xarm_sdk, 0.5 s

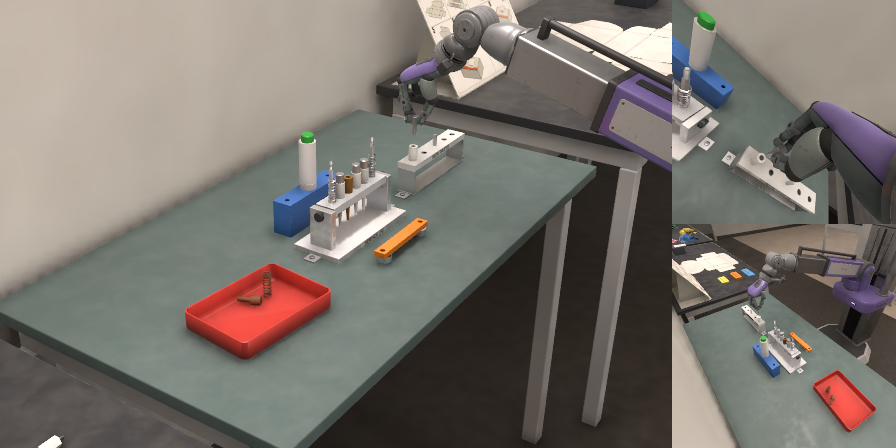R 790 15 161, 3 -5 -100, 99 11 3, 7, tips 15 36 122, 24 57 122, 6 57 123, -8 29 64, -17 31 56. Base. Camera -222 1408 824, 58 -67 -47, -75 -66 0
arm.set_servo_cartesian([790.4, 15.5, 161.1, 178.5, 2.8, 96.4])
arm.set_gripper_position(61)
arm.move_thumb(15.3, 35.6, 121.7)
arm.move_index(23.9, 57.0, 121.7)
arm.move_middle(5.9, 57.4, 123.2)
arm.move_ring(-7.6, 28.8, 64.0)
arm.move_little(-17.1, 30.9, 56.5)
base.move(0.0, 0.0, 0.0)

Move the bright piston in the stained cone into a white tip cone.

arm.set_servo_cartesian([792.1, 15.4, 136.8, 176.3, 3.7, 96.3])
arm.set_gripper_position(0)
arm.move_thumb(16.2, 50.1, 116.2)
arm.move_index(22.4, 51.2, 120.1)
arm.move_middle(6.0, 47.5, 118.6)
arm.move_ring(-8.2, 28.3, 63.5)
arm.move_little(-15.9, 30.9, 57.5)
base.move(0.1, -0.1, 0.0)
